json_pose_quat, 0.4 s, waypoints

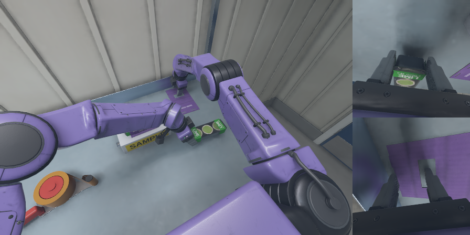R 717 -350 22, 29 -2 -96, -95 8 -29, 50. L 396 -243 56, -3 -43 -90, 100 -8 0, 57. Base. Camera 117 -35 605, 56 -29 -78, -46 -89 0
{"right": {"position": [0.717, -0.350, 0.022], "rotation": [0.100, -0.671, 0.727, -0.107], "gripper": 0.050}, "left": {"position": [0.396, -0.243, 0.056], "rotation": [0.149, 0.718, 0.661, -0.161], "gripper": 0.057}, "base": [0.000, 0.000, 0.000]}

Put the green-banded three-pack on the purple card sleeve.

{"right": {"position": [0.595, -0.341, 0.019], "rotation": [0.069, -0.672, 0.733, -0.077]}, "left": {"position": [0.398, -0.243, 0.056], "rotation": [0.150, 0.718, 0.660, -0.162], "gripper": 0.040}}
